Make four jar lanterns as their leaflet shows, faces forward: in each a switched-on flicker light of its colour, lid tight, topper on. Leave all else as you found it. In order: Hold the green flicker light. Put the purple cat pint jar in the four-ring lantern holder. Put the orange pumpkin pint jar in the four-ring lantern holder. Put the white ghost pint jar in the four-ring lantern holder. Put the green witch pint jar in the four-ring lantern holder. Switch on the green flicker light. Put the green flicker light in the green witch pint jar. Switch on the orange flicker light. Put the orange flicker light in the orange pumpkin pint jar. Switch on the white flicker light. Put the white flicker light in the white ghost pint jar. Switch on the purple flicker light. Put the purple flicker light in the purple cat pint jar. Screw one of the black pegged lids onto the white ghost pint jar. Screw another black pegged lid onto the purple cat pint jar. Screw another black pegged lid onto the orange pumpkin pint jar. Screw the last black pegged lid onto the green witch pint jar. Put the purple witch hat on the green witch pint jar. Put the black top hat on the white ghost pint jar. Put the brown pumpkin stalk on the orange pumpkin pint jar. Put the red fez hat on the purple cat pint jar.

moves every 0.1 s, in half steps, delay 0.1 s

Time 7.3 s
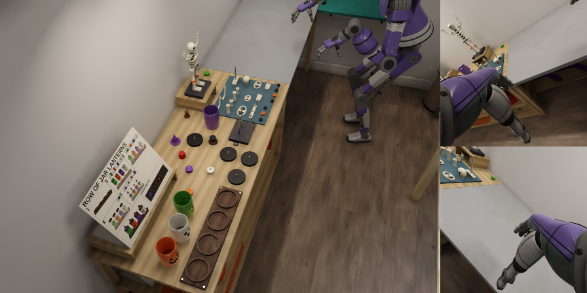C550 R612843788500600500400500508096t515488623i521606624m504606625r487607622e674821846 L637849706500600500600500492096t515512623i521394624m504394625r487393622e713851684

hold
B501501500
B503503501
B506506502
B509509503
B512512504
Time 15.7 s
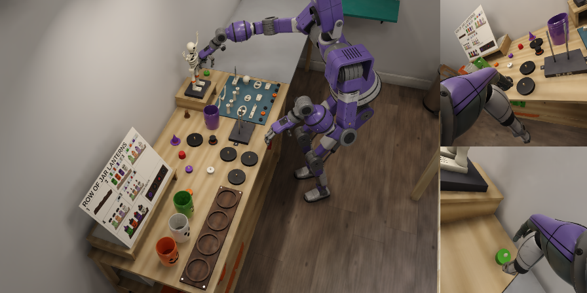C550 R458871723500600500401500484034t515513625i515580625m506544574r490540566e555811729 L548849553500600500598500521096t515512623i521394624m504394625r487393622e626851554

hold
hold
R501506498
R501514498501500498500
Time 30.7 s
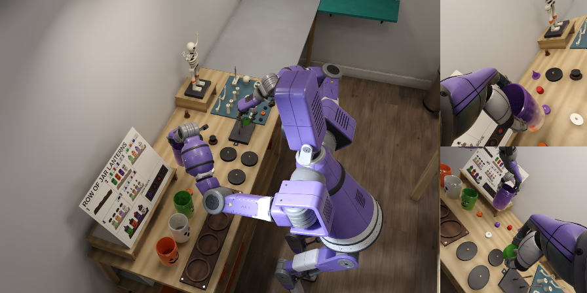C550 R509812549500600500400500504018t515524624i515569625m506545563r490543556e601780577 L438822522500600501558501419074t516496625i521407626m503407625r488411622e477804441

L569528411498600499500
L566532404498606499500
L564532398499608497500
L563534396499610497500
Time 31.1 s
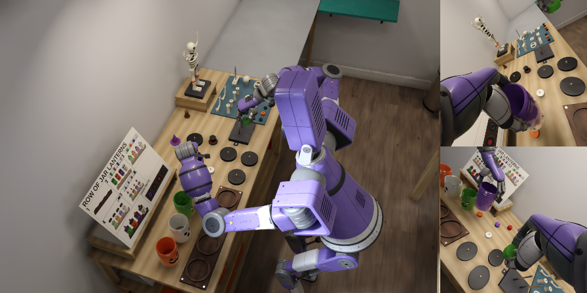C550 R509812549500600500400500504018t515524624i515569625m506545563r490543556e601780577 L452828503499600500491500400074t516496625i521408626m504407625r488411622e476813423

L560534397499608497500
L563536396499610497500e495492447
L561534399499608497500e484464438
L554538401499608497500e477444439
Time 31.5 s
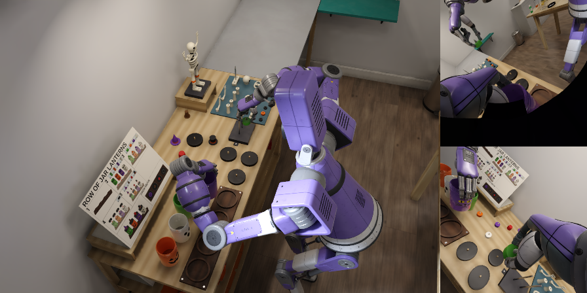C550 R509812549500600500400500504018t515524624i515569625m506545563r490543556e601780577 L465836482499600501424500435074t516496625i521408626m504407625r488411622e477815411

Rt500512498i502486497 L545544408499606497500e477440454
L528552425499600497500e478442479
L509556445499588497500e482448502
L495548468499564497500e487462516
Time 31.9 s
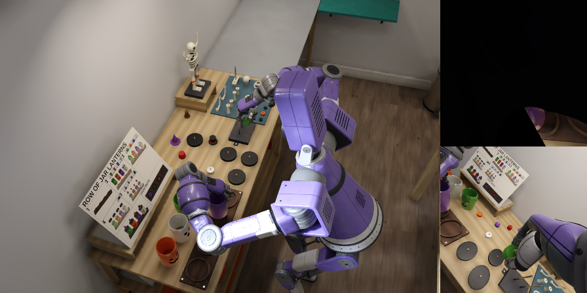C550 R509812549500600500400500504019t514523624i515568625m506545563r490543556e601780577 L473844467500600502400500495074t516496625i521408626m504407625r488411622e472804401

Rt502514497i502488497 L490536483498544499500e490476520
L492520493498524499500e494488515
hold
hold
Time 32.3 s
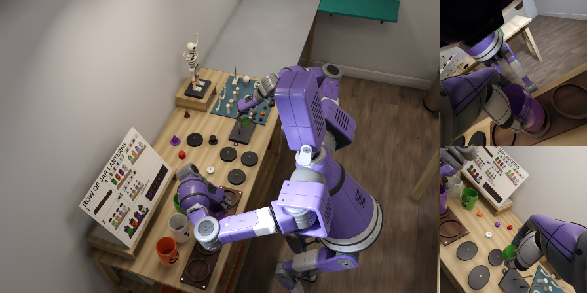C550 R509812549500600500400500504019t514523625i516568625m506545563r490543556e601780577 L472853462501600501405501530074t516496625i521408626m504407625r488411622e470799404

hold
L500502500499498502500
L500506500501496503500
L502512501501496503500
L501516503501496503500
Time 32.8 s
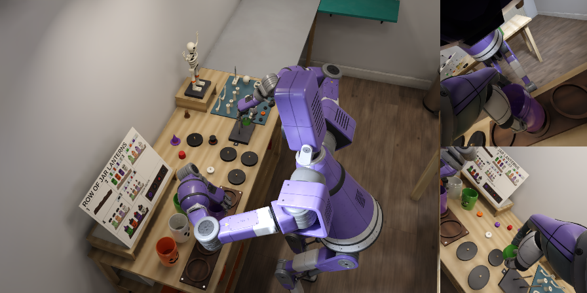C550 R509812549500600500400500504019t514523625i516568625m506545563r490543556e601780577 L472853462500600501404500529074t516496625i521408626m504407625r488411622e470799404

L499520502
L500522500
L500518500
L500512500t500476498i499514500m501509499
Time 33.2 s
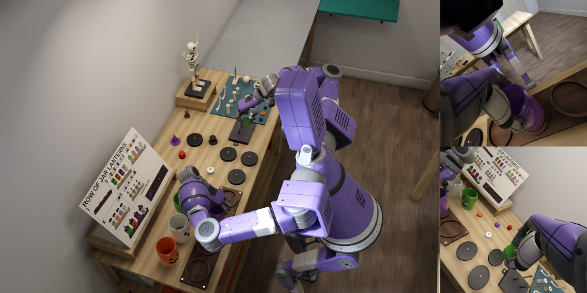C550 R509812549500600500400500504019t514523625i516568625m506545563r490543556e601780577 L472857462499600501404499527074t516496625i521408626m504407625r488411622e471801404

L500506500t500492500i500505500m500503500
Lt500501500i500499500m500499500r500499500
Lt500501500i500499500m500499500r500498500
Lt500501500i500498500m500498500r500497500
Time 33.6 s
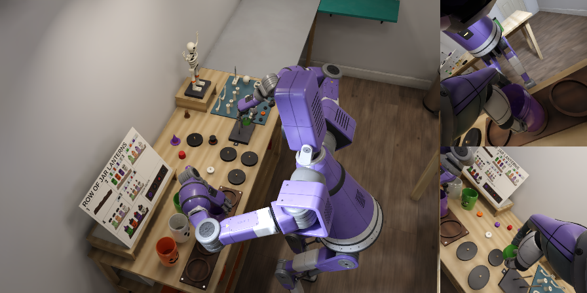C550 R509812549500600500400500504019t514523625i516568625m506545563r490543556e601780577 L472859462499600501404499527076t516498624i521407625m504406625r488411622e471802404

Lt500501500i500497500m500497500r500497500
Lt500506500i500494500m500494500r500493500
Lt500512499i500493500m500490500r500487500
Rt503514497 Lt500509499i500496500m500493500
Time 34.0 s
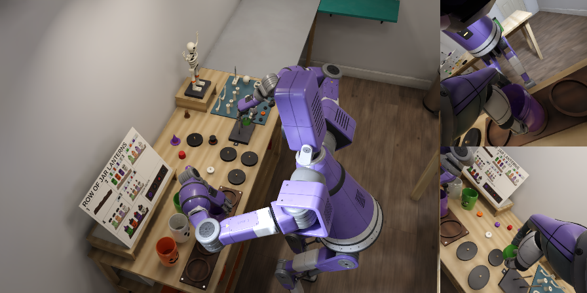C550 R509812549500600500400500504019t514523625i516568625m506545563r490543556e601780577 L472859462499600501404499527084t516502624i521402625m504403625r488407622e471802404

Li500497500m500497500
hold
Lt500499500
hold
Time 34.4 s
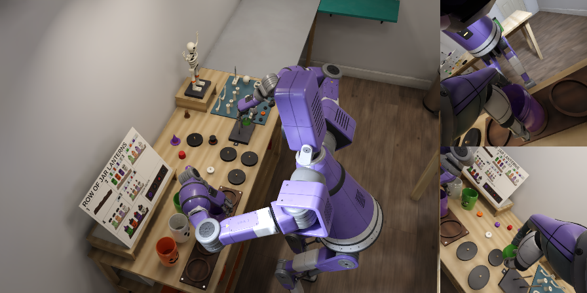C550 R509812549500600500400500504019t516523625i516568625m506545563r490543556e601780577 L472859462499600501404499527096t516511623i521397625m504396625r487396622e471802404

hold
L500490500
L500478500i499498499
L498456499500498500500
L494442498498492499500i500498499
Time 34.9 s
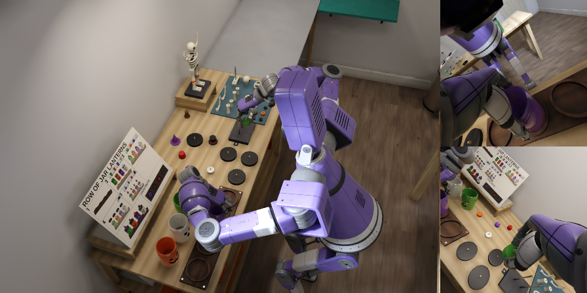C550 R509812549500600500400500504019t516523625i516568625m506545563r490543556e601780577 L472856462499600501404499527096t516510623i521399626m504396625r487396622e471801404

L483436489498476499500e495466474
L467442474500458500500
L444460456500434500500
L426478443500416500500
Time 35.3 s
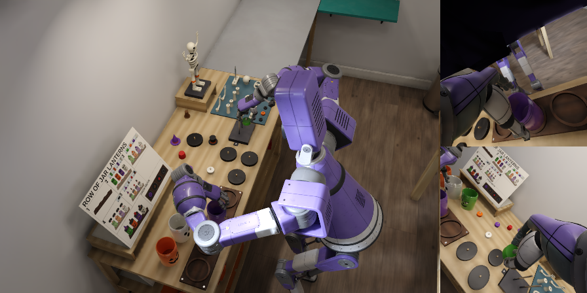C550 R509812549500600500400500504019t516523625i516568625m506545563r490543556e601780577 L467844459499600501400499505096t516510623i521401626m504396625r488396622e470795399

Rt500513497 L411492431501404498500e524488411
L403498425501396498500e528484412
L402504422500394500500
L403508425500394500500
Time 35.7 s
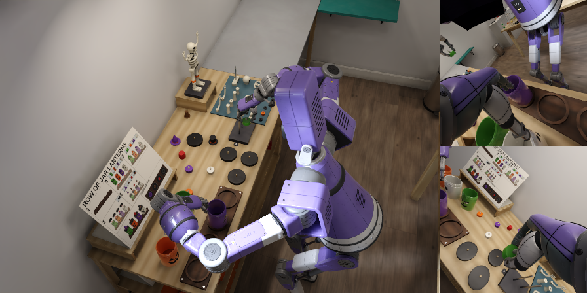C550 R509812549500600500400500504019t515523625i516568625m506545563r490543556e601780577 L448842444500600500421500439096t516510623i521401626m504396625r488396622e475792381

L403516425499394502500
L408524429499398502500
L420528436500410500500
L434528448500424500500e521496469
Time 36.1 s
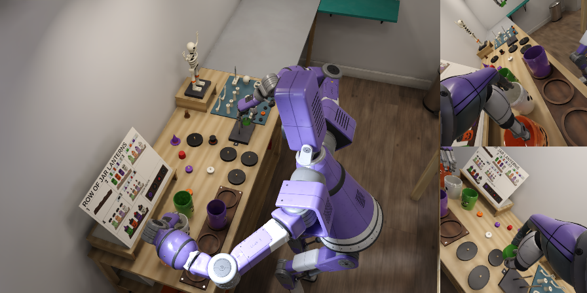C550 R509812549500600500400500504019t515523625i516568625m506545563r490543556e601780577 L429845429500600499483500401096t516510623i521401626m504396625r488396622e482792368

L455522467499448502500
L475514482501470503500
L490508494501488503500
hold
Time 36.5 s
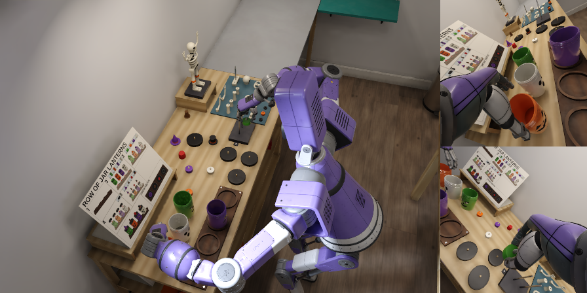C550 R509812549500600500400500504019t515523625i516568625m506545563r490543556e601780577 L421849422501600500516500401096t516510623i521401626m504396625r488396622e485791364

hold
hold
hold
hold
L500504500
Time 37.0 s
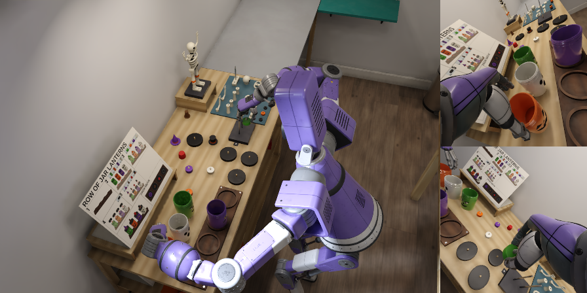C550 R509812549500600500400500504019t515523625i516568625m506545563r490543556e601780577 L421849422500600500516500401096t516510623i521401626m504396625r488396622e485792363

L499512502
L499528502498500499500
L501542503t499493501i500498499m500503500r500503500
L500548500t499491501i500500499m500505500r500505500
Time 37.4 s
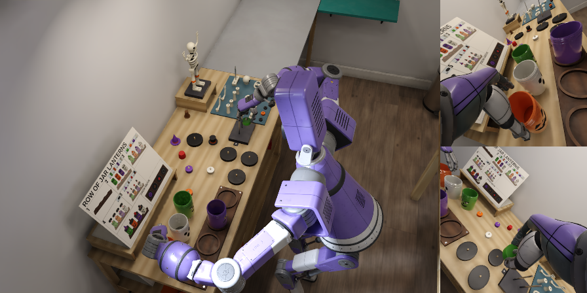C550 R509812549500600500400500504019t515523625i516568625m506545563r490543556e601780577 L421853423500600499516499401096t516509623i521401626m504396625r488396622e485793364

L500548500m500505500r500505500
L500536500t500494500m500505500r500505500
L501524498t500495500i500493498m500505500r500505500
Lt500500501m500505500r500505500
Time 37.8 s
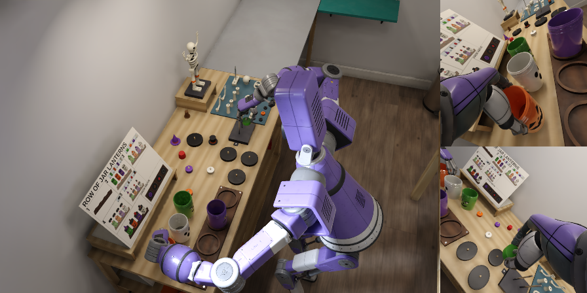C550 R509812549500600500400500504019t515523625i516568625m506545563r490543556e601780577 L421861423500600499516499401084t515501624i521403627m504402625r488402622e485796366

L498506499t500501500m500505500r500505500
Lm500505500r500505500
Lt500502500m500505500r500505500
Lt500495501i500502501m500501500r500498500
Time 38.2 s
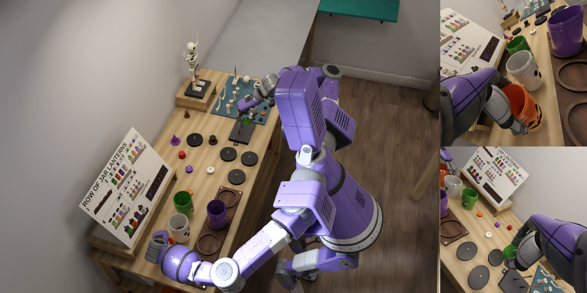C550 R509812549500600500400500504019t515523625i516568625m506545563r490543556e601780577 L421862423500600499516499401084t515502624i521397625m504408625r488410621e484797366

Lt501481501i500509502m500504500
Lt501469499i500516503m500508499
Lt501469498i500515503m500512499
Lt501469497i500513502m500514499r500501500
Li499514502
Lm501513499
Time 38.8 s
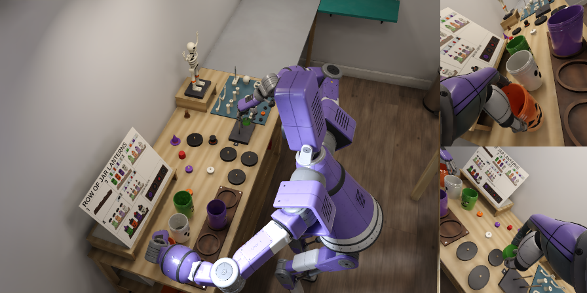C550 R509812549500600500400500504019t515523625i516568625m506545563r490543556e601780577 L421862423500600499516499401075t516497625i521404627m503408625r488408622e484797366

Lt500469497i499512502r500501500
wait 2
L500498500
L503496499
L507486498500498500500
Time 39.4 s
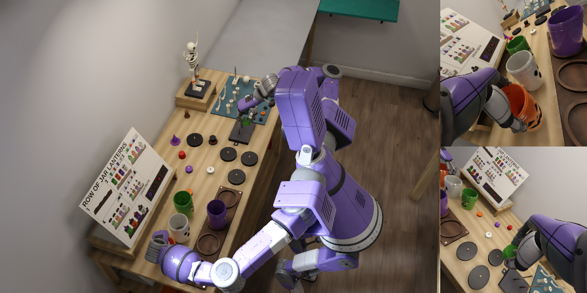C550 R509812549500600500400500504019t515523625i516568625m506545563r490543556e601780577 L421862423500600499516499401076t515497625i521403627m504408625r488408622e484797366

L516472498500494500500
L540460496500488500500
L566456496500480500500
L594462503500474500500
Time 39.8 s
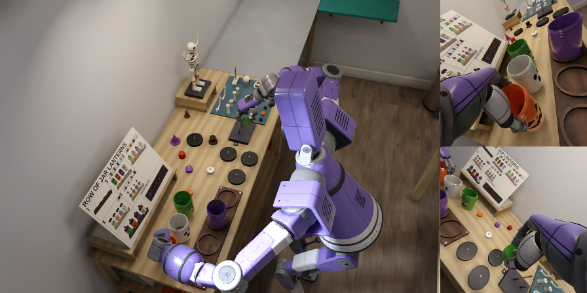C550 R509812549500600500400500504019t515523625i516568625m506545563r490543556e601780577 L425858422500600499521499402076t515497625i521403627m504408625r488408622e488794361

L614472515500468500500
L625486528501466498500
L623494536503466499500
L604500541503466497500
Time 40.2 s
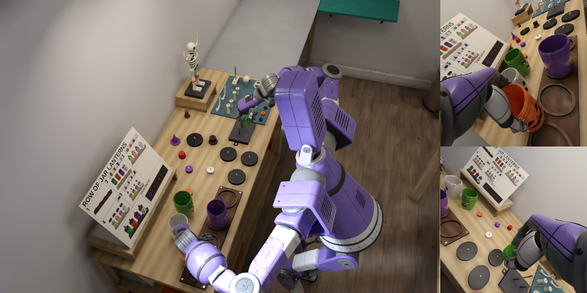C550 R509812549500600500400500504019t515523625i516568625m506545563r490543556e601780577 L446852425500600498541499409076t515497625i521403627m504408625r488408622e501786348

L574500542503470499500
L537500536501478498500
L511500528501486498500
L500500517501492498500
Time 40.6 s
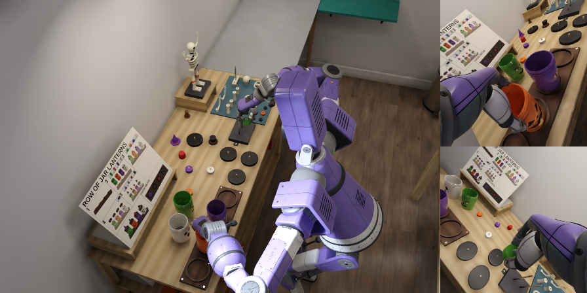C550 R509812549500600500400500504019t515523625i516568625m506545563r490543556e601780577 L462852433500600500559499419076t515497625i521403627m504408625r488408622e503785346

hold
hold
hold
L498502499499498502500
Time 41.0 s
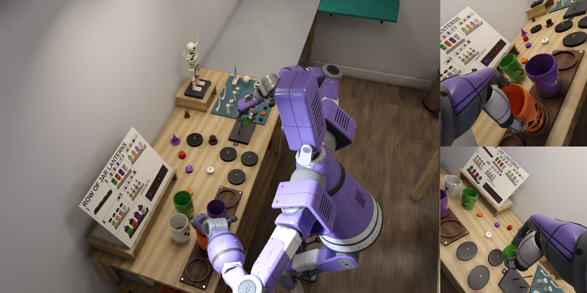C550 R509812549500600500400500504019t515523625i516568625m506545563r490543556e601780577 L462853435501600500562499421076t515497625i521403627m504408625r488408622e502787347

L498504499
L499508502500496500500
Rt502513497 L497512501500496500500e494500504
L499516502e493502506
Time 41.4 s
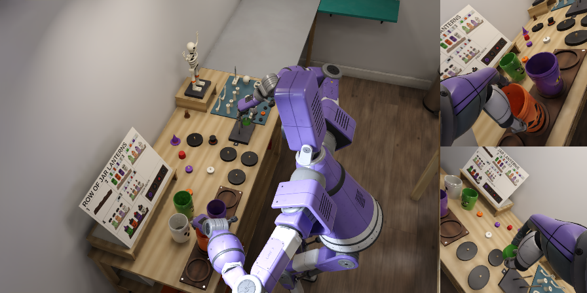C550 R509812549500600500400500504019t515523625i516568625m506545563r490543556e601780577 L462854435501600500564499423076t515497625i521403627m504408625r488408622e502787348

L500518500e496504505
L501520498e496504505
L498518499t501476499i499510502m500510500e497506503
L499510502t500492500i500503501m500503500
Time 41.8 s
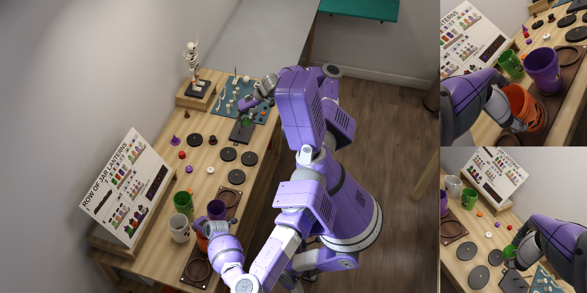C550 R509812549500600500400500504019t516523624i516568625m506545563r490543556e601780577 L462858435501600500564499423076t515497625i521402627m504408625r488408622e501788348

L502506501t500501500i500501500m500499500r500499500
Li501500500m500498500r500498500
Lt500500501i500499500m500498500r500497500
Lt500500501i500498500m500497500r500497500
Lt500505500i500498499m500493500r500493500
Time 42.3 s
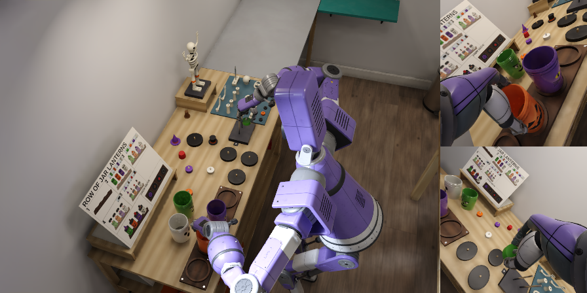C550 R509812549500600500400500504019t516523624i516568625m506545563r490543556e601780577 L462859435500600500564500423082t514501625i521401626m504407626r488406622e500789349

Lt501509499i500496499m500490500r500492500
Lt501509498i499495498r500492500
Lt501506498i499493498
L500492500t500502500i500494498
